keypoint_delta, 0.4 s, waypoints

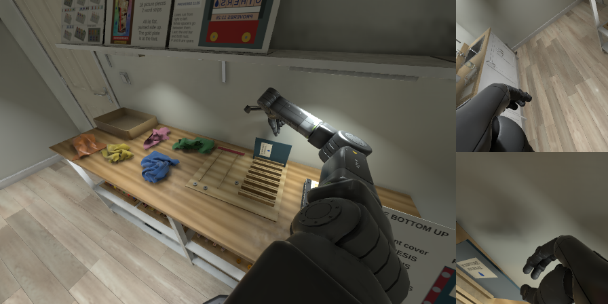R 243 401 660, 30 94 -13, 38 1 92, 14, tips 15 32 124, 24 61 125, 6 61 125, -10 40 66, -21 39 60. L -473 279 -139, 0 100 0, 96 0 -29, 96, tips 15 12 123, 21 -106 124, 4 -106 125, -13 -107 122, -28 -104 102. Base. Head -43 39. Camera 623, 0 62 78, 100 0 0

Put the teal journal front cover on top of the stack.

R495569506501499497507498504t500500500i500500500m500500500r500500500l501500500 L500500499500500501500500501 B500500500 E501500
